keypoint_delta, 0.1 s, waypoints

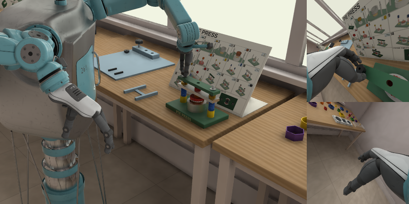R -146 452 718, 0 100 0, 92 0 -40, 96, tips 15 -12 123, 21 106 124, 4 106 125. L 135 551 1403, -1 100 3, 5 3 -100, 36, tips 15 -21 124, 24 -72 126, 7 -72 125. Base. Camera 710, 1 44 90, 100 -1 0

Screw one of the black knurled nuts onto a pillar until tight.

R499500499500501500501500502 L500500500499500511501500490t500499500i499508499m500509500 B500500500
